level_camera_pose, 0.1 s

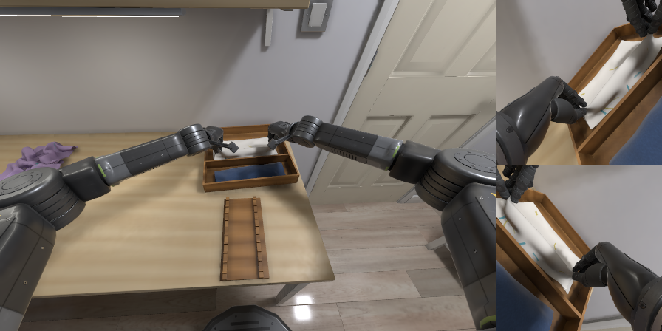R 104 444 549, -4 95 30, -45 -28 85, 0, tips 15 40 125, 21 53 126, 4 49 127, -12 47 122, -28 49 110. L -114 445 519, -4 95 29, -20 28 -94, 0, tips 14 -38 125, 23 -50 126, 3 -50 126, -12 -47 122, -28 -49 109. Base. Head -3 36. Camera 498, 1 72 69, 100 -1 0
R526611387496595530455472585000t500500500i500500500m500500500r500500500l500500500 L472611380496595529480528406000t500500500i500500500m500500500r500500500l500500500 B500500500 E500500

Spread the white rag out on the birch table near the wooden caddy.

R526611387496596527454474585000t501514496i499492497m500495497r500501499 L472611379496596527479526406000t502486495i498509497m500502499
